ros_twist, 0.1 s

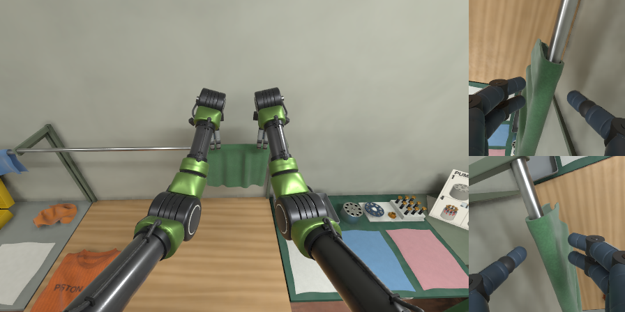R 828 -115 1385, 13 0 -99, -97 19 -13, 46, tips 0 -32 146, 12 32 147, -12 31 147. L 826 82 1384, 14 0 -99, 97 18 14, 46, tips 0 32 146, 12 -32 147, -12 -32 147. Base. Head 0 38. Camera 125 0 1860, 79 0 -62, 0 -100 0

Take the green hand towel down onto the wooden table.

right_twist: {linear: {x: 0.006, y: 0.003, z: -0.051}, angular: {x: 0.00, y: 0.00, z: 0.00}}
right_gripper: {position: 0.041}
right_thumb: {thumb_x: 0.000, thumb_y: 0.012, thumb_z: 0.000}
right_index: {index_x: 0.000, index_y: 0.000, index_z: 0.000}
right_middle: {middle_x: 0.000, middle_y: 0.000, middle_z: 0.000}
left_twist: {linear: {x: 0.007, y: -0.003, z: -0.045}, angular: {x: 0.00, y: 0.00, z: 0.00}}
left_gripper: {position: 0.042}
left_thumb: {thumb_x: 0.000, thumb_y: 0.000, thumb_z: 0.000}
left_index: {index_x: 0.000, index_y: 0.013, index_z: 0.000}
left_middle: {middle_x: 0.000, middle_y: 0.000, middle_z: 0.000}
cmd_vel: {linear: {x: 0.000, y: 0.000}, angular: {z: 0.00}}
head: {pan: 0.00, tilt: 0.00}
